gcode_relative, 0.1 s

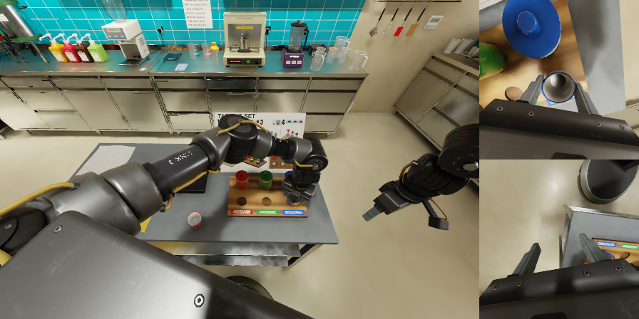R 485 -310 192, 0 0 -100, -63 77 0, 76. L 533 -70 59, 13 -4 -99, -22 -98 1, 58. Base. Head 20 49. Camera 124 26 704, 62 23 -75, 34 -94 0

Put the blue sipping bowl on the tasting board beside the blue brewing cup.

T2 G91 G1 X0.1 Y-0.4 Z-1.8 A0.0 B0.0 C0.0 S55.7
